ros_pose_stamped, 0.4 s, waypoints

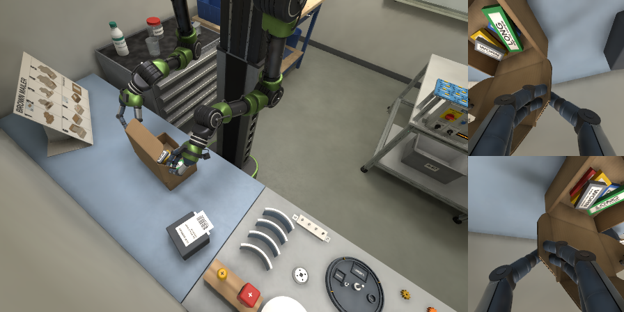R 484 -138 1032, 62 30 -73, -44 90 -1, 0, tips 0 -8 144, 12 4 145, -12 10 146. L 514 136 1031, 52 -44 -73, 64 77 -1, 0, tips 0 6 144, 12 -6 146, -12 -11 146. Base. Camera 731 521 1711, -49 -29 -82, -59 80 7
right_pose: {position: {x: 0.4837, y: -0.1384, z: 1.0321}, orientation: {x: -0.212, y: 0.905, z: 0.081, w: 0.359}}
right_gripper: {position: 0.0000}
right_thumb: {thumb_x: 0.0000, thumb_y: -0.0083, thumb_z: 0.1440}
right_index: {index_x: 0.0115, index_y: 0.0037, index_z: 0.1450}
right_middle: {middle_x: -0.0115, middle_y: 0.0101, middle_z: 0.1462}
left_pose: {position: {x: 0.5141, y: 0.1359, z: 1.0314}, orientation: {x: 0.313, y: 0.876, z: -0.126, w: 0.343}}
left_gripper: {position: 0.0000}
left_thumb: {thumb_x: 0.0000, thumb_y: 0.0062, thumb_z: 0.1442}
left_index: {index_x: 0.0115, index_y: -0.0061, index_z: 0.1456}
left_middle: {middle_x: -0.0115, middle_y: -0.0107, middle_z: 0.1458}
base: {forward: 0.0000, left: 0.0000, turn_left: 0.000}

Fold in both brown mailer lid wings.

right_pose: {position: {x: 0.4568, y: -0.1018, z: 1.0221}, orientation: {x: -0.056, y: 0.898, z: 0.095, w: 0.426}}
right_thumb: {thumb_x: 0.0000, thumb_y: 0.0139, thumb_z: 0.1315}
right_index: {index_x: 0.0115, index_y: -0.0130, index_z: 0.1364}
right_middle: {middle_x: -0.0115, middle_y: -0.0101, middle_z: 0.1363}
left_pose: {position: {x: 0.4701, y: 0.1097, z: 1.0211}, orientation: {x: 0.107, y: 0.894, z: -0.122, w: 0.418}}
left_thumb: {thumb_x: 0.0000, thumb_y: -0.0165, thumb_z: 0.1304}
left_index: {index_x: 0.0115, index_y: 0.0107, index_z: 0.1367}
left_middle: {middle_x: -0.0115, middle_y: 0.0092, middle_z: 0.1368}
base: {forward: 0.0001, left: 0.0000, turn_left: 0.000}
